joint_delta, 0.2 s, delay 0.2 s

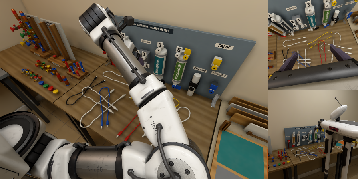R joints 71 103 -53 127 93 -94 60, 662 -20 379, 56 0 -83, 1 -100 1, 110. Torso joints 663. Base. Camera 294 -296 684, 57 39 -72, 54 -84 -4

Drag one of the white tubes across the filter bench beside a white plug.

R426469492483540516362460 B500500500
